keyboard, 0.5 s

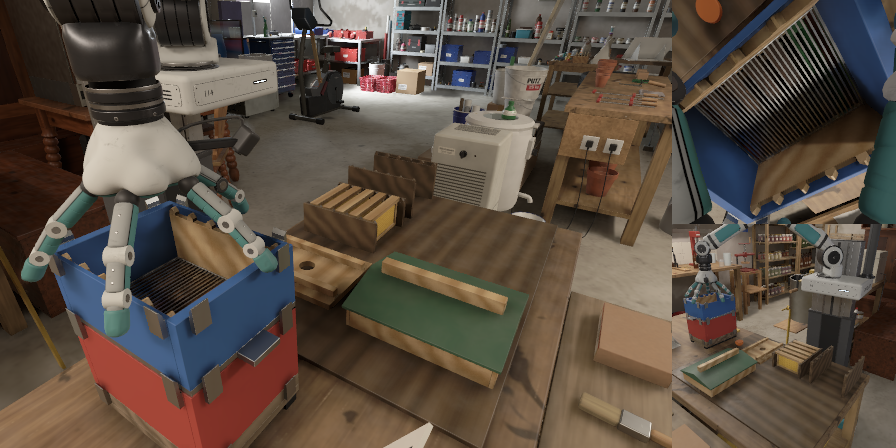R -179 235 363, 1 100 1, -54 1 -84, 158, tips 0 -115 129, 112 -37 129, 68 93 131, -68 94 131, -113 -37 128. Base. Camera 467, 0 47 88, 100 -1 0

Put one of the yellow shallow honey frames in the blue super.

> r13 thumb 0 0 -1
